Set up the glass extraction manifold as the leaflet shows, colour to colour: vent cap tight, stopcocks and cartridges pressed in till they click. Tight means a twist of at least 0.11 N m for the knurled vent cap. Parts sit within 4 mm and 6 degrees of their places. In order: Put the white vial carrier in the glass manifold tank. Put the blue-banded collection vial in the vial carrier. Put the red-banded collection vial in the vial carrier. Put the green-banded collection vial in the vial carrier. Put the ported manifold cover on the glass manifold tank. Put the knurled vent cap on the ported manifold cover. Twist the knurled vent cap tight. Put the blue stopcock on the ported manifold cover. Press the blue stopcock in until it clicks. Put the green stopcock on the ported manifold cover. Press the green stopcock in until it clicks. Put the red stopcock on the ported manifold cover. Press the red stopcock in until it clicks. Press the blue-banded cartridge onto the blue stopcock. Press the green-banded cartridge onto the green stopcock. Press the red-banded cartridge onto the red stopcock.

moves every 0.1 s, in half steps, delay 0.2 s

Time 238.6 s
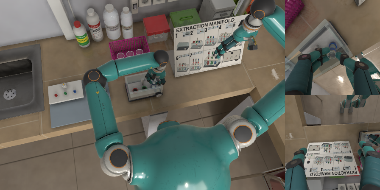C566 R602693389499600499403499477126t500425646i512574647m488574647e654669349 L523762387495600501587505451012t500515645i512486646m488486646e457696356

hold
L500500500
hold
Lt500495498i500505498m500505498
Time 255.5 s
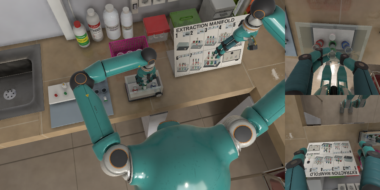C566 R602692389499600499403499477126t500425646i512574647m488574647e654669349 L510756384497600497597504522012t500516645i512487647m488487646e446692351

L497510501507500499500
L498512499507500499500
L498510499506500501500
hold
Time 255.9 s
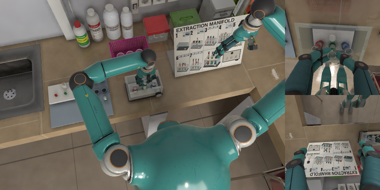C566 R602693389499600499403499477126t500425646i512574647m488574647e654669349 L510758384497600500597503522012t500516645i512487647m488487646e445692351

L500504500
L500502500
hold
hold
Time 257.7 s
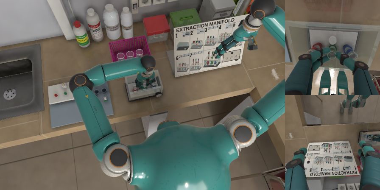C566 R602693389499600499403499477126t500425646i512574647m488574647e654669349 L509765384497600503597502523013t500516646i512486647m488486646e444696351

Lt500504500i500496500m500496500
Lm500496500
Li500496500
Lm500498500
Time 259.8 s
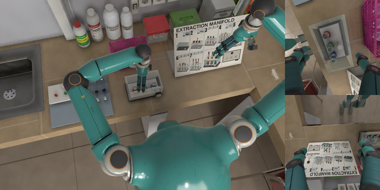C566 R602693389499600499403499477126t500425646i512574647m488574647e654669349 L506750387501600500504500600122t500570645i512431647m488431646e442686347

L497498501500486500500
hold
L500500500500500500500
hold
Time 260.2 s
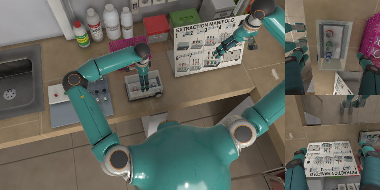C566 R602693389499600499403499477126t500425646i512574647m488574647e654669349 L505750387501600500478500597124t500571645i512430647m488430646e441685347

L488502501
L467506498
L438510496e456498472
L416512496
L404512496
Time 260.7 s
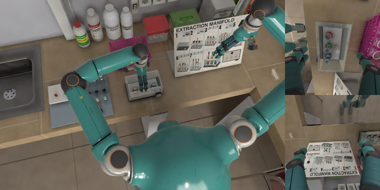C566 R602693389499600499403499477126t500425646i512574647m488574647e654669349 L502750387501600500477500597124t500571645i512430647m488430646e439685346

L401514494
L399516493
L398514495498500499500
L398514495
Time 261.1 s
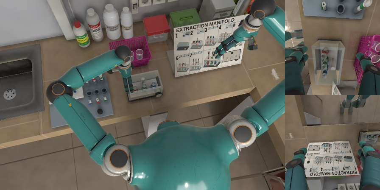C566 R602692389499600499403499477126t500425646i512574647m488574647e654669349 L483753386501600501477500597124t500571645i512430647m488430646e426686336

L398514495
L398514495e464502449
L401516494e469500452
L401516494500500500500e474502456
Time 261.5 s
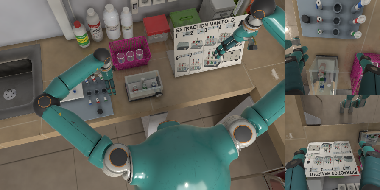C566 R602692389499600499403499477126t500425646i512574647m488574647e654669349 L461756385502600500478500597124t500571645i512430647m488430646e416688325

L399520493e476508460
L400520496e480508465
L400522496500500500500e486506472
L403524495e487512477
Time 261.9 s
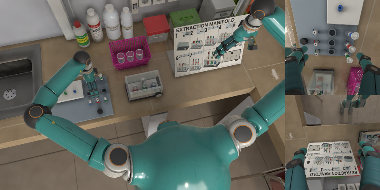C566 R602693389499600499403499477126t500425646i512574647m488574647e654669349 L439760384502600500478500597124t500571645i512430647m488430646e410689315

L403530495e489516483
L404536496e491518486
L409538496500500500500e496518495
L425538496
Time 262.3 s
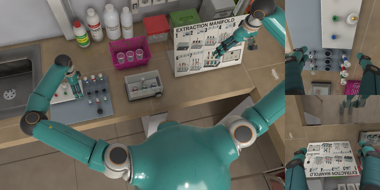C566 R602693389499600499403499477126t500425646i512574647m488574647e654669349 L418765383502600500478501598124t500571645i512430647m488430646e407692310

L443534496
L464522499
L484508500
hold
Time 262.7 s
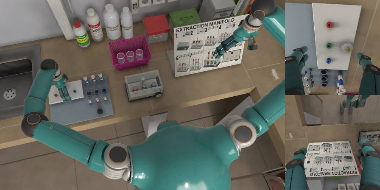C566 R602693389499600499403499477126t500425646i512574647m488574647e654669349 L401773382503600500478501598124t500571645i512430647m488430646e406696310

hold
hold
L498512499501500503500
L496524500502498505500
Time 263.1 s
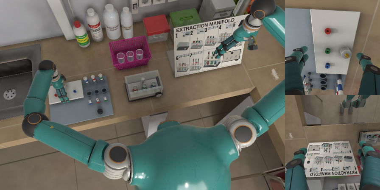C566 R602693389499600499403499477126t500425646i512574647m488574647e654669349 L399774382502600500478501598124t500571645i512430647m488430646e406696310

L496530500502498505500
L500526500
L500516500
L500506500
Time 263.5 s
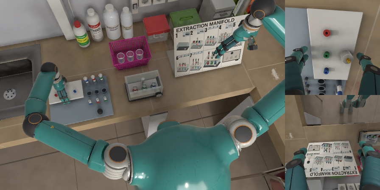C566 R602693389499600499403499477126t500425646i512574647m488574647e654669349 L398779382499600501477499597124t500571645i512430647m488430646e406698310

hold
Lt500495500i500504500m500505500
Lt500487500i500512500m500513500
Li500512500m500513500
Lt500491500i500511500m500511500
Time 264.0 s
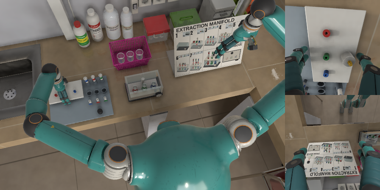C566 R602692389499600499403499477126t500425646i512574647m488574647e654669349 L398780382499600501477499597121t500570645i512431647m488431646e406699310

Lt500500502i500501501m500502501
Lt500490503i500507502m500508502
Lt500479504i500514503m500515503
Lt500477502i500516502m500517502
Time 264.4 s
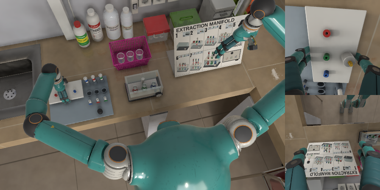C566 R602692389499600499403499477126t500425646i512574647m488574647e654669349 L398780382499600501477499597107t500564645i512440646m488440646e406699310

Lt500475501i500519501m500520501
hold
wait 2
L500474500
L500446500
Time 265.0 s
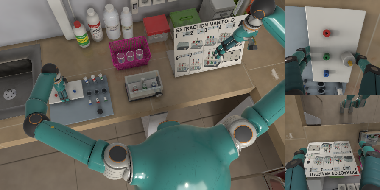C566 R602693389499600499403499477126t500425646i512574647m488574647e654669349 L398780382499600501477499597104t500562646i512441647m488441647e406699310

L501414503
L504400500
L518398501
L538414500
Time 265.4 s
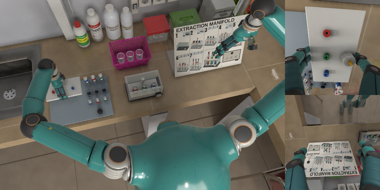C566 R602692389499600499403499477126t500425646i512574647m488574647e654669349 L398767382499600501477499597104t500562646i512441647m488441647e406695309

L563444502500500500500
L586470505e506480506
L601490507500500500500e509484514
L607496508502500501500
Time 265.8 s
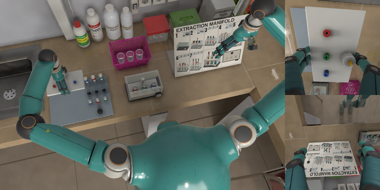C566 R602692389499600499403499477126t500425646i512574647m488574647e654669349 L408752382499600502477498597104t500562646i512441647m488441647e406688306

L608500506
L610496507502500501500
L611500505
L610498507
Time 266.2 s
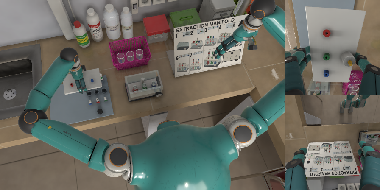C566 R602692389499600499403499477126t500425646i512574647m488574647e654669349 L431751384498600502477497597104t500562646i512441647m488441647e409686310

L610498507500500500500
L610498507e537490554
L608500506502502501500
L610498507
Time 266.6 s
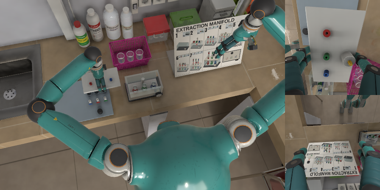C566 R602692389499600499403499477126t500425646i512574647m488574647e654669349 L455751385498600502477497597104t500562646i512441647m488441647e414686320

L611500505
L610498507500500500500
L610498507502500501500
L608498506502500501500
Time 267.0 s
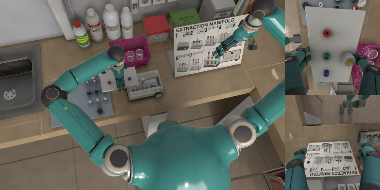C566 R602693389499600499403499477126t500425646i512574647m488574647e654669349 L479751386497600503478496597104t500562646i512441647m488441647e424685333

L602502505e573496551
L590504505e569494541
L562510504502500501500e548502528
L534516500e527508517
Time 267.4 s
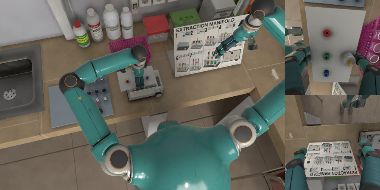C566 R602692389499600499403499477126t500425646i512574647m488574647e654669349 L502752388496600503478496597104t500562646i512441647m488441647e439685345

L513512500
hold
hold
hold
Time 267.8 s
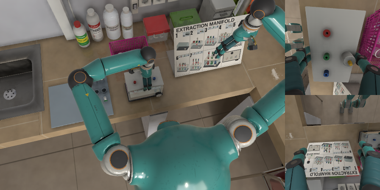C566 R602693389499600499403499477126t500425646i512574647m488574647e654669349 L508754388495600504477495597104t500562646i512441647m488441647e446686350

L498506499
L499512497503500499500
L500514496
L502510496
L503508499
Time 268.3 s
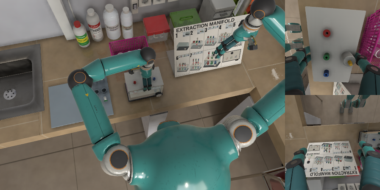C566 R602693389499600499403499477126t500425646i512574647m488574647e654669349 L508756388496600505477494597104t500562646i512441647m488441647e445687350

L503508499498500499500
L500506500496500498500
L500504500496500495500
L499502502496500495500
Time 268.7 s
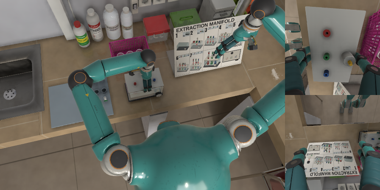C566 R602693389499600499403499477126t500425646i512574647m488574647e654669349 L509758388496600505477495597104t500562646i512441647m488441647e445688350

L499504502497500496500
L497506501497500496500
L497508501
L497506501
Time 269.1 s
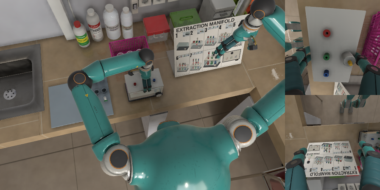C566 R602693389499600499403499477126t500425646i512574647m488574647e654669349 L509759388499600502477498597104t500562646i512441647m488441647e445689350

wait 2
L500502500t500488501i500509501m500510501
Lt500499500i500500501m500500501
Lt500501500i500499500m500499500
Lt500502500i500498500m500497500
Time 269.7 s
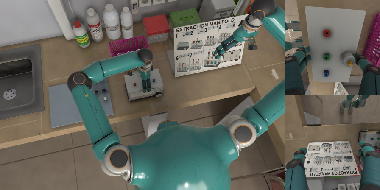C566 R602693389499600499403499477126t500425646i512574647m488574647e654669349 L508760388500600501477499597106t500563646i512440647m488440647e444690350

Lt500503500i500497500m500497500
Lt500505500i500494500m500495500
Lt500504500m500496500
Lt500502500m500497500
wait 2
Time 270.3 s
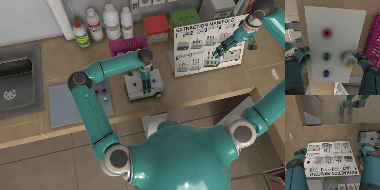C566 R602693389499600499403499477126t500425646i512574647m488574647e654669349 L508761388500600501477499597119t500569646i512433647m488433647e444690350

L500486500
L500464500
L500446500
L500440500
L490448493498494499500t500491500i500507500m500508500
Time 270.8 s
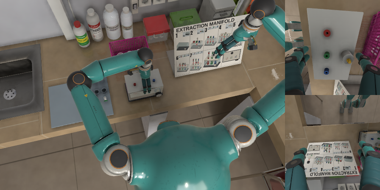C566 R602693389499600499403499477126t500425646i512574647m488574647e654669349 L508757388500600501477499597119t500569646i512432647m488432647e444689349

L473464483498480499500t500487500i500511500m500512500
L449476472500462500500i500511500m500511500
L426488460500446500500t500494500i500510500m500511500
L413494451500436500500t500496500i500511500m500511500
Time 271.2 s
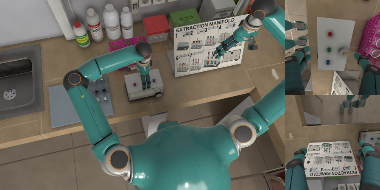C566 R602693389499600499403499477126t500425646i512574647m488574647e654669349 L506746386500600501471499596105t500561646i512439647m488439647e441683347

L408500448500432500500t500496500i500511500m500511500e423484427
L408500448500430500500t500494500i500511500m500511500e431482422
L409500449500430500500t500492500i500511500m500512500
L409502449501432498500t500491500i500511500m500512500
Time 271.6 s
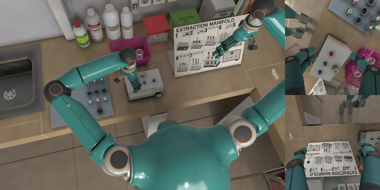C566 R602693389499600499403499477126t500425646i512574647m488574647e654669349 L488745377500600501432499573085t500554646i512452647m488453647e426680334

L408510448500432500500t500491500i500512500m500512500
L411520450498434499500t500492500i500512500m500511500
L416534453498436499500t500492500i500506500m500505500
L425552457500444500500t500489499i500506499m500504499
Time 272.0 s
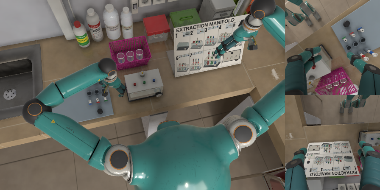C566 R602693389499600499403499477126t500425646i512574647m488574647e654669349 L468745366500600502405499530062t500544646i512465647m488466647e413679315

L438572464499454502500t500488499
L454586475500466500500t500498499i500504499m500504499
L469594486500478500500t500493498i500508498m500509498
L484586491502488501500t500499500i500501500m500500501e497522505
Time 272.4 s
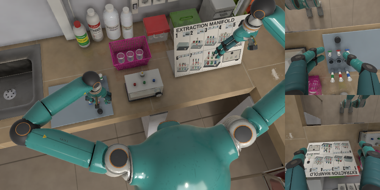C566 R602692388499600499403499477126t500425646i512574647m488574647e654669349 L452756356500600501401500489042t500532645i512473647m488473646e405683299

L493568496t500490498i500505499m500504499e501516514
L498542499500498500500t500499501i500496501m500496501
L500518500t500500501
hold
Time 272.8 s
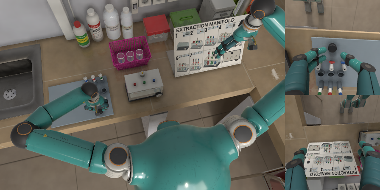C566 R602692389499600499403499477126t500425646i512574647m488574647e654669349 L448774354500600502403500478033t500527644i512477646m488477646e404688299

hold
hold
L501512498498500499500
L499524497496502498500
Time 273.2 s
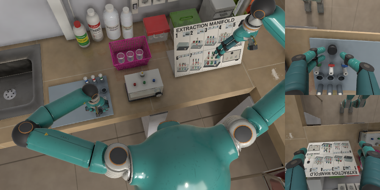C566 R602692389499600499403499477126t500425646i512574647m488574647e654669349 L448776354500600501403500477036t500527645i512474646m488474646e404688300

L499530497
L498526499
L500514500
L500504500
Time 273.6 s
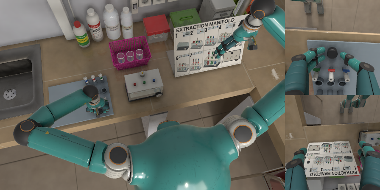C566 R602693389499600499403499477126t500425646i512574647m488574647e654669349 L448781353500600500402500478036t500527645i512474646m488474646e404690301

hold
Lt500496500i500504500m500504500
Lt500495500
Li500504500m500504500
Lt500495500i500504500m500504500
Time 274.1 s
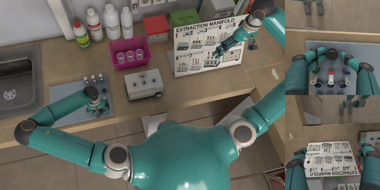C566 R602693389499600499403499477126t500425646i512574647m488574647e654669349 L448782353501600500402500478033t500525645i512476646m488476646e404691302

Lt500495500i500504500m500504500
Li500504500m500504500
Lt500495500i500504500m500504500
Lt500499500i500501500m500501500
